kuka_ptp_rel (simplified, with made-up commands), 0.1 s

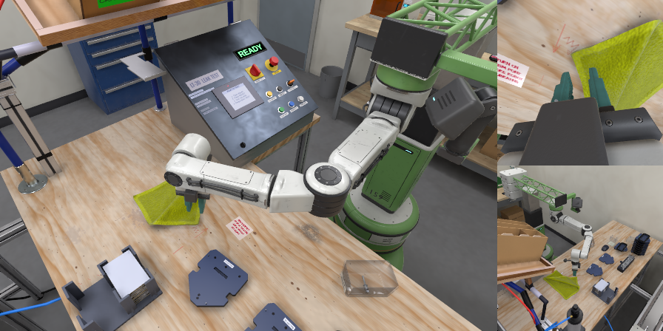R joints -13 88 90 74 -87 -85 -101, 846 -270 984, 5 -6 -100, 64 -76 8, 28. Torso joints 427. Camera 1117 239 1701, -50 -52 -70, -73 69 1

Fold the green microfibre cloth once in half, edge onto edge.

PTP_REL {A1 0.03, A2 -1.10, A3 0.39, A4 -0.32, A5 0.98, A6 0.85, A7 -0.25}
